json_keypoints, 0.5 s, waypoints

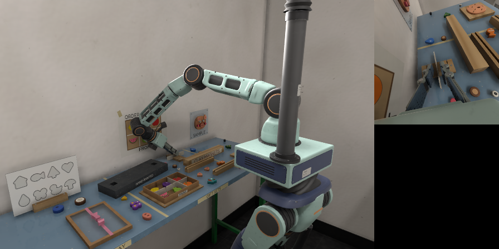R 592 97 843, 11 -75 -65, -99 -16 1, 22. Base. Camera -496 819 1333, 77 -58 -25, -60 -80 -1
{"arm": {"points": [578.6, 187.7, 921.2, 612.5, 100.6, 843.0, 571.0, 94.1, 843.6]}, "base": [0.0, 0.0, 0.000]}

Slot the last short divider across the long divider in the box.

{"arm": {"points": [578.4, 187.5, 920.9, 602.0, 99.0, 842.7, 581.3, 95.7, 843.0]}, "base": [-0.1, 0.0, 0.000]}
